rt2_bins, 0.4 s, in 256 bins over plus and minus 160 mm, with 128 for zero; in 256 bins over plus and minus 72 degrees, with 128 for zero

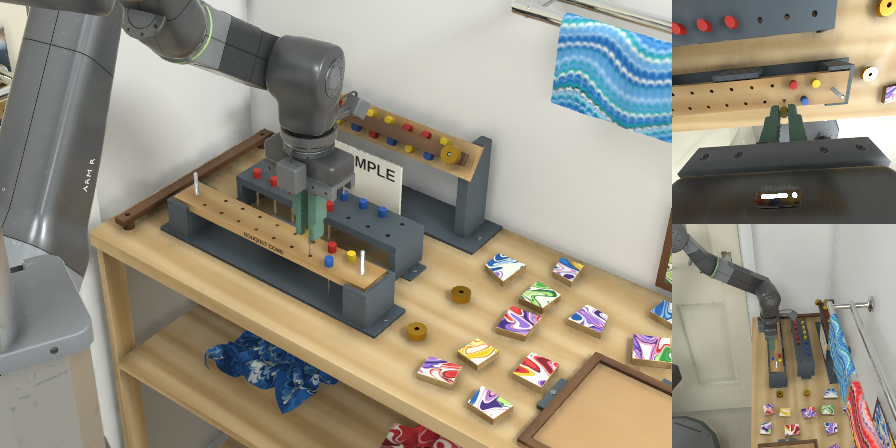R 333 -464 111, 0 0 -100, -91 -42 0, 11. Camera -747 37 944, 73 -37 -57, -44 -90 1

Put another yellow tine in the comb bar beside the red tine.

0 128 128 104 128 128 128 255
